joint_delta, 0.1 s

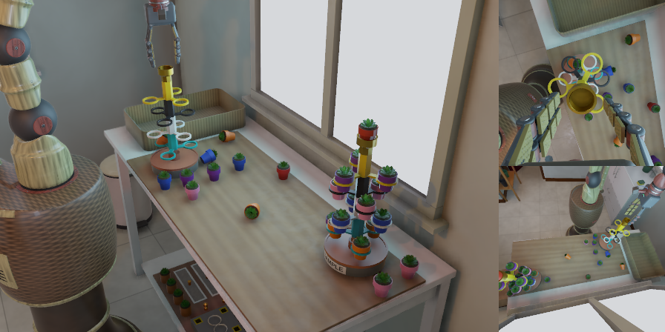R joints 7 -5 17 98 0 71 -61, 498 -60 425, 0 0 -100, 81 -59 0, 68. Torso joints 236. Base. Camera -667 -1322 992, 68 53 -50, 61 -79 -2

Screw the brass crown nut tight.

R500500502502500495501500 B500500500
